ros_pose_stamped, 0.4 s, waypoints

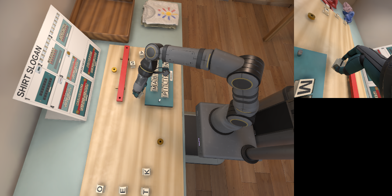R 511 -70 70, 0 0 -100, 55 83 0, 10, tips 13 23 105, 13 56 105, 6 37 58. Base. Camera 500 223 739, -4 -38 -93, -100 -7 7
pose: {position: {x: 0.5109, y: -0.0699, z: 0.0700}, orientation: {x: 0.288, y: 0.958, z: 0.002, w: 0.001}}
gripper: {position: 0.0105}
thumb: {thumb_x: 0.0127, thumb_y: 0.0232, thumb_z: 0.1046}
index: {index_x: 0.0131, index_y: 0.0557, index_z: 0.1050}
middle: {middle_x: 0.0057, middle_y: 0.0369, middle_z: 0.0577}
base: {forward: 0.0000, left: 0.0000, turn_left: 0.000}

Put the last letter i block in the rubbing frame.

pose: {position: {x: 0.4572, y: -0.1362, z: 0.1044}, orientation: {x: 0.475, y: 0.880, z: 0.000, w: -0.003}}
gripper: {position: 0.0000}
thumb: {thumb_x: 0.0137, thumb_y: 0.0291, thumb_z: 0.1032}
index: {index_x: 0.0139, index_y: 0.0500, index_z: 0.1035}
middle: {middle_x: 0.0057, middle_y: 0.0369, middle_z: 0.0561}
base: {forward: 0.0000, left: 0.0001, turn_left: 0.000}
